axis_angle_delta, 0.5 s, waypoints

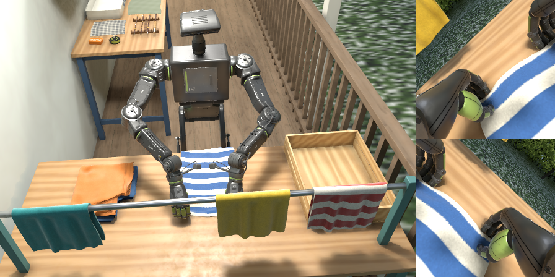R 656 -102 815, -2 5 -100, 99 17 -1, 26, tips 15 24 123, 21 66 125, 4 66 125, -13 61 122, -28 68 109. L 658 84 815, -3 -6 -100, -98 17 2, 24, tips 14 -26 124, 21 -66 125, 4 -64 125, -13 -65 121, -27 -65 109. Base. Camera 1667 -25 2119, -75 2 -66, 6 100 -3

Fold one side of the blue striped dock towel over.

right position: -0.8 0.0 -0.4; rotation: -0.58 0.54 0.61 0.1; gripper: 2.2; thumb: 0.1 -0.4 0.1; index: 0.0 -0.9 0.0; middle: 0.0 -0.8 0.0; ring: 0.0 -1.0 0.0; little: 0.0 -1.2 0.0
left position: -0.8 0.0 -0.4; rotation: 0.42 0.87 0.27 0.1; gripper: 1.0; thumb: 0.1 -0.7 0.1; index: 0.0 0.8 0.0; middle: 0.0 1.0 0.0; ring: 0.0 0.9 0.0; little: 0.0 1.0 0.0
base: 0.0 0.0 0.0
